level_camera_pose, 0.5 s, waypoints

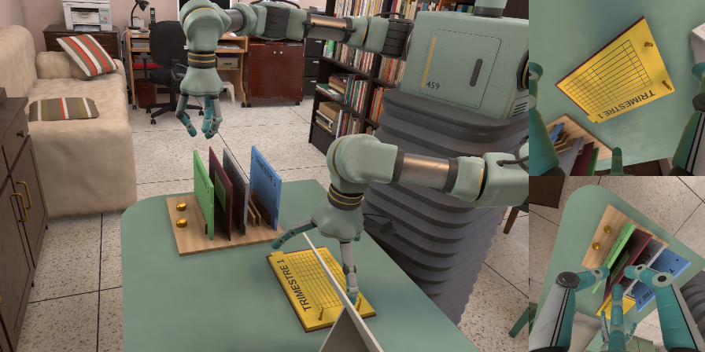R -124 329 859, 0 100 0, 94 0 34, 25, tips 0 -21 147, 18 10 147, -17 10 147. L 156 492 602, -5 100 8, 27 9 -96, 142, tips 0 104 131, 90 -52 132, -90 -52 133. Base. Camera 567, 3 46 89, 100 -7 0
R469582465500600500594500534025t500500500i500500500m500500500 L539623401495600508527509404142t500500500i500500500m500500500 B500500500

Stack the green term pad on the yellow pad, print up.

Rm500500499 L539596416480587545477540411142
